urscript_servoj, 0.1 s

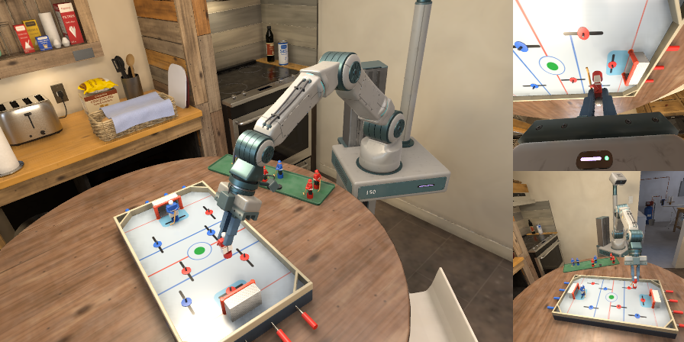R joints 52 42 5 68 -10 41 13, 528 -563 1121, 28 -41 -87, 83 56 0, 13. Torso joints 590. Base. Camera 1148 -494 1677, -85 3 -52, 8 99 -8
servoj([0.9130, 0.7281, 0.0936, 1.1890, -0.1808, 0.7210, 0.2277])
rq_move(226)
set_torso([0.590])
set_base([0.000, 0.000, 0.0000])

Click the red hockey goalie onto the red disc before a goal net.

servoj([0.8230, 0.8348, 0.0421, 1.0467, -0.2028, 0.7586, 0.3491])
rq_move(255)
set_torso([0.588])
set_base([0.000, 0.000, 0.0003])
